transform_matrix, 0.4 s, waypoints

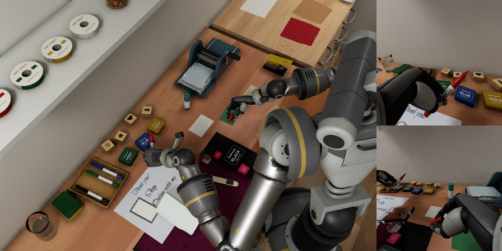R 471 223 96, -46 54 -70, 74 67 3, 2, tips 14 30 104, 13 50 105, 5 38 53, -8 36 47, -18 35 43. L 384 543 103, 59 -1 -81, -11 -99 -7, 6, tips 12 -30 104, 17 -49 105, 2 -48 105, -10 -46 102, -23 -46 92. Camera -279 543 1267, 54 -11 -84, -21 -98 -1
right matrix: -0.486 0.741 -0.464 0.471 0.503 0.671 0.545 0.223 0.715 0.031 -0.699 0.096; gripper: 0.002; thumb: 0.014 0.030 0.104; index: 0.013 0.050 0.105; middle: 0.005 0.038 0.053; ring: -0.008 0.036 0.047; little: -0.018 0.035 0.043
left matrix: 0.800 -0.114 0.589 0.384 -0.132 -0.991 -0.012 0.543 0.586 -0.068 -0.808 0.103; gripper: 0.006; thumb: 0.012 -0.030 0.104; index: 0.017 -0.049 0.105; middle: 0.002 -0.048 0.105; ring: -0.010 -0.046 0.102; little: -0.023 -0.046 0.092

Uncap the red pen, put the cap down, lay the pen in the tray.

right matrix: -0.451 0.771 -0.450 0.468 0.542 0.637 0.548 0.182 0.709 0.004 -0.705 0.032; gripper: 0.000; thumb: 0.014 0.038 0.101; index: 0.015 0.040 0.102; ring: -0.009 0.036 0.047
left matrix: 0.845 0.173 0.507 0.364 0.138 -0.985 0.107 0.601 0.517 -0.021 -0.856 0.093; gripper: 0.000; thumb: 0.016 -0.070 0.078; index: 0.016 -0.023 0.090; middle: 0.004 -0.033 0.097; ring: -0.009 -0.043 0.100
